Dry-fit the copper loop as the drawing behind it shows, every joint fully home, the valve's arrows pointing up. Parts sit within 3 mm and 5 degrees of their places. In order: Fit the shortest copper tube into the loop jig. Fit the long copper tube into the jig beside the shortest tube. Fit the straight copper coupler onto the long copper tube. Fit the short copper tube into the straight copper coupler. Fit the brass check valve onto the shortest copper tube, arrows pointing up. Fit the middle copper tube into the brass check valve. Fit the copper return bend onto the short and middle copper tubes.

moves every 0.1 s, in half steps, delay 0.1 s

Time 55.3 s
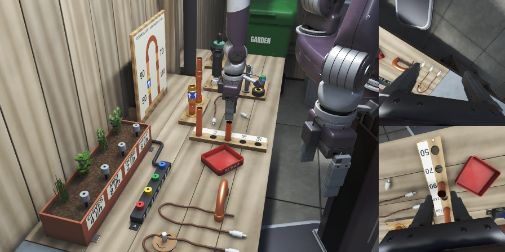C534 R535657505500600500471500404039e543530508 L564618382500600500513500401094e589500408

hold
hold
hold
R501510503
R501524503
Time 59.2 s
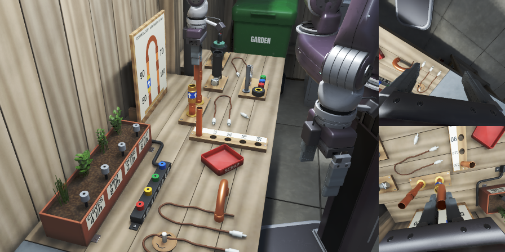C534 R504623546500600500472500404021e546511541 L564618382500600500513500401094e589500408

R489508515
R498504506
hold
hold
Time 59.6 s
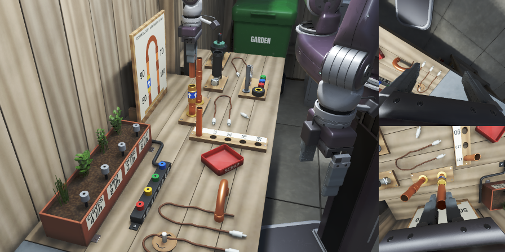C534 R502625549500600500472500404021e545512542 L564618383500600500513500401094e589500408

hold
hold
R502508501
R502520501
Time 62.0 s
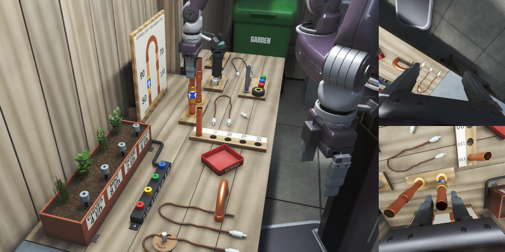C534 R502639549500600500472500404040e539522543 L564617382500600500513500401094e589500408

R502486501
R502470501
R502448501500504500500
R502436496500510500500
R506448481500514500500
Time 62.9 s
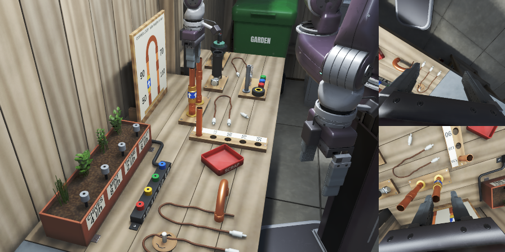C534 R504626539500600501455501411040e545512534 L564617383500600500513500401094e589500408

R521524389499538502500
R522530388497538501500
R520532391498538499500
R520534391498538499500
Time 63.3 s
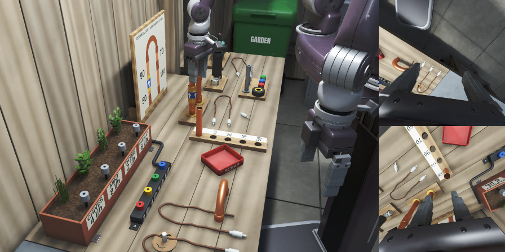C534 R508632516500600501433500426043e544515519 L564618382500600500513500401094e589500408

R521534389500538500500
R521534389499538502500
R518532390497538501500
R520532391497538501500
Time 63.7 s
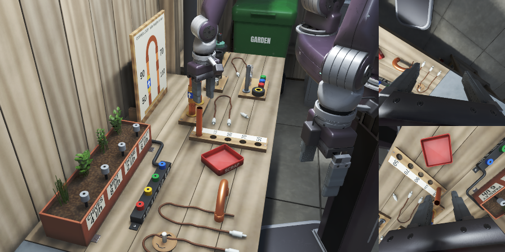C534 R512639493500600502415501447043e544522504 L564618382500600500513500401094e589500408

R520534391497538501503
R518534390497538501500
R518534390497538501500
R519532389499538502500
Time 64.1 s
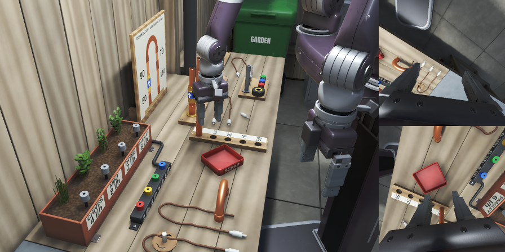C534 R516646470500600501404501472046e547531489 L564618382500600500513500401094e589500408

R519534389499538502500
R519534389497538501500
R518534390497538501500
R518530397497536501500
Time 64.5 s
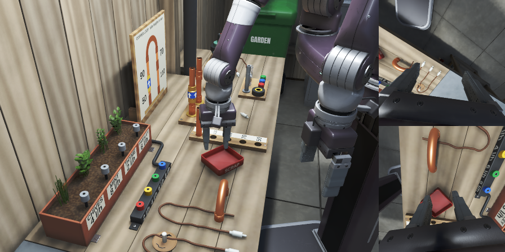C534 R519652450500600501400500495046e550539479 L564618382500600500513500401094e589500408

R517528407497532501500
R512520431497524501500
R507512457497516501500
R503506482
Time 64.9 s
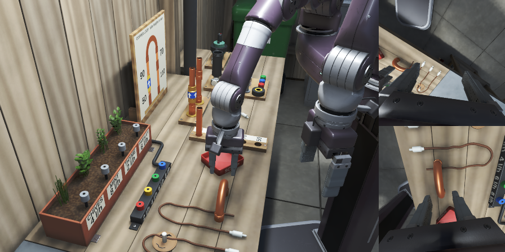C534 R523658430500600501402500519046e555554469 L564618382500600500513500401094e589500408

R502500496
hold
R502498501500500500500
hold
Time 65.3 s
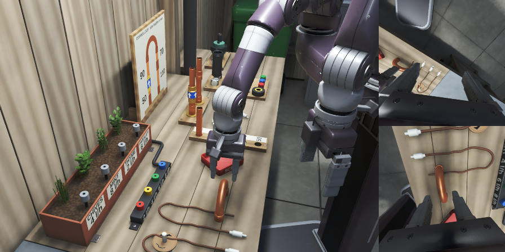C534 R523659428500600500402500521046e556555469 L564618382500600500513500401094e589500408

hold
R501498503
hold
R500498504
hold
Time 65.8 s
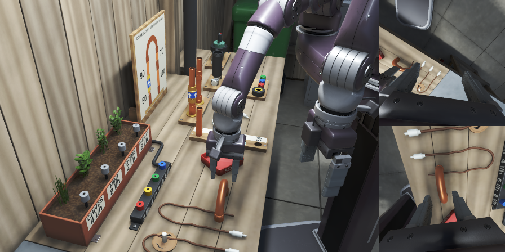C534 R523659428500600500402500521046e555555469 L564618382500600500513500401094e589500408

hold
hold
R503510503
R501524503
R502546501500502500500
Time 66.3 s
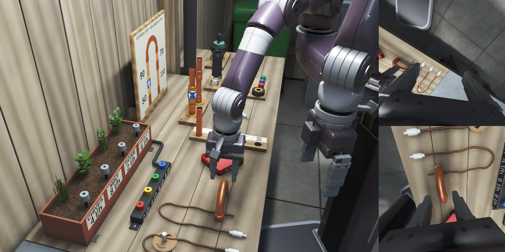C534 R523661428500600501402500521046e555557469 L564618382500600500513500401094e589500408

R500560500
R502554501
R502538501497502501500
R502518501
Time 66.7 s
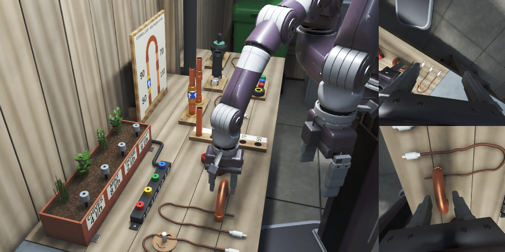C534 R523672428500600500403500523046e555568469 L564618382500600500513500401094e589500408

R501508503
R501502503500500500500
hold
R502498501
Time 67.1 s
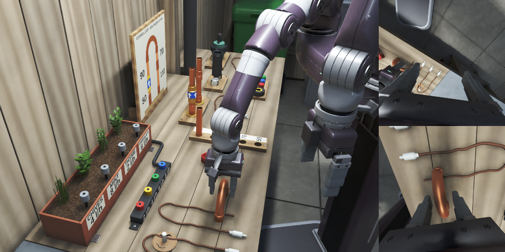C534 R523673428500600500403500523046e555570469 L564618382500600500513500401094e589500408

R502498501500500500460
R502498501500500500460
R501496503500500500469
hold
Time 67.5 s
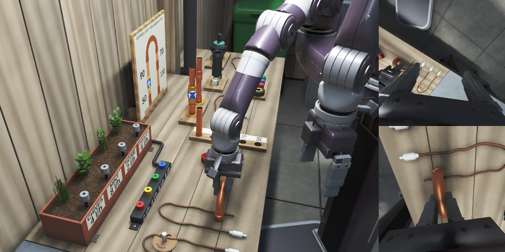C534 R523673428501600500403500523022e555570469 L564618382500600500513500401094e589500408

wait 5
R504498502
hold
R504496502
hold
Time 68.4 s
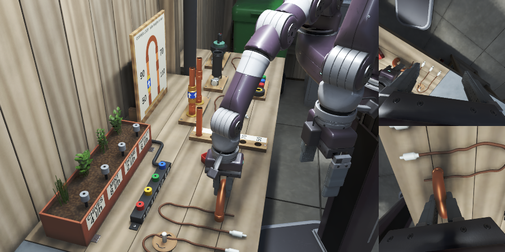C534 R523673428501600500403500523022e555570469 L564618382500600500513500401094e589500408

hold
hold
R501484503
R500472504
R501464513
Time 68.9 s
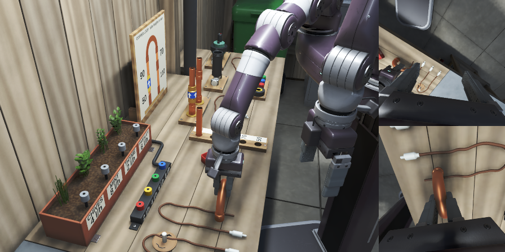C534 R523671428500600500403500523022e555567469 L564618382500600500513500401094e589500408

R501464529
R499460554500502500500
R500460578
R499458595
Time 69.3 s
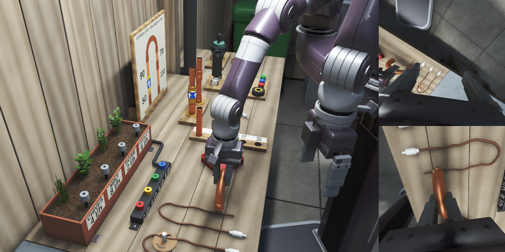C534 R522664435500600500403500524022e553553472 L564618382500600500513500401094e589500408

R498456603
R496454607
R496454607503502499500
R499454606
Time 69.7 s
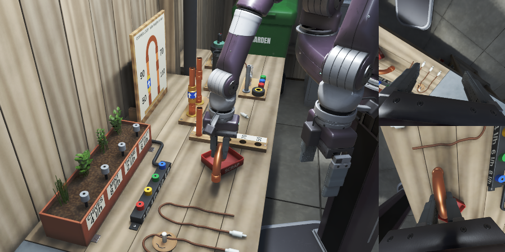C534 R521656456500600499403500524022e549538483 L564618382500600500513500401094e589500408

R498454608
R496454607500502500500e482442562 Le500500500
R496454607
R496456607
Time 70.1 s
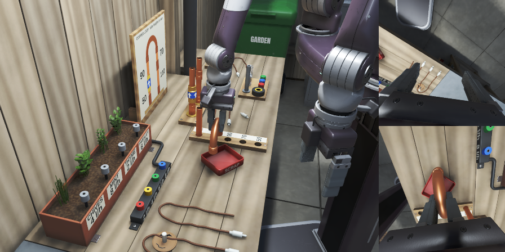C534 R520646477500600499403500526022e546525496 L564618382500600500513500401094e589500408

R496458607
R495454604
R497454605503502499500
R496454607
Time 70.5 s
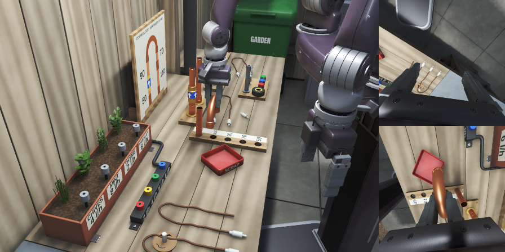C534 R518638499500600499403500526022e546515511 L564618382500600500513500401094e589500408

R496456607
R497456605
R495456604500502500500
R495456604
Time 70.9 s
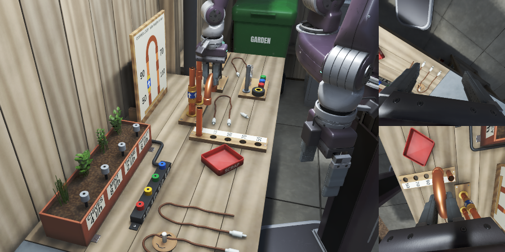C534 R517629520500600500404500527022e549508526 L564618382500600500513500401094e589500408

R494456606
R495454604
R495454604503502499500
R495458598
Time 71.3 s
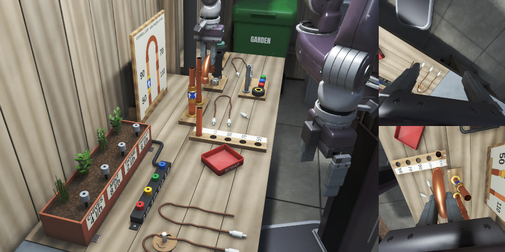C534 R516620542500600499404500528022e555503539 L564618382500600500513500401094e589500408

R496464587
R497472564
R498482540
R499490519
